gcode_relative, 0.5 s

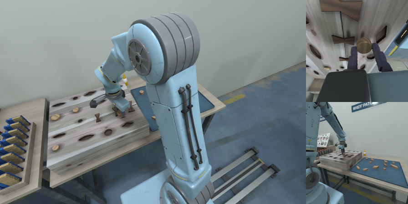R 469 100 155, 1 0 -100, -95 -32 -1, 33. Base. Camera 13 147 629, 63 -32 -71, -45 -89 0

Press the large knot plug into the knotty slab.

G91 G1 X-44.5 Y70.6 Z-2.4 A0.0 B0.1 C-3.6 S0.4
